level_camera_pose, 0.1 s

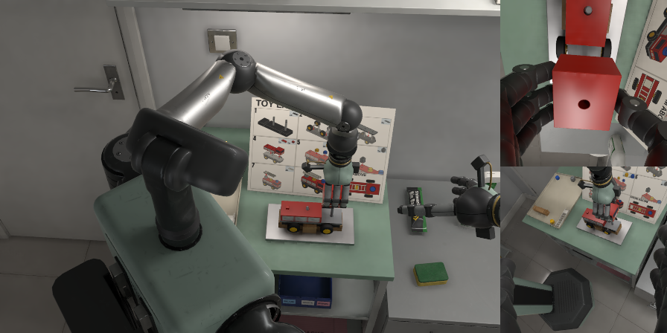R 338 931 678, -51 61 60, 85 24 47, 126, tips 0 -75 145, 23 74 147, 0 74 147, -23 74 147. L 196 1278 961, -1 100 1, 9 -1 100, 47, tips 0 33 145, 23 -31 147, 0 -31 146, -23 -31 147. Base. Camera 1443, -2 77 64, 100 3 0
R584733420449561560585524547126t500500500i500500500m500500500r500500500 L549820490499600501509499600047t500500500i500500500m500500500r500500500 B500500500

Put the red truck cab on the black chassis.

L549822490500600501509499600032t500481495i500510498m500511498r500512498
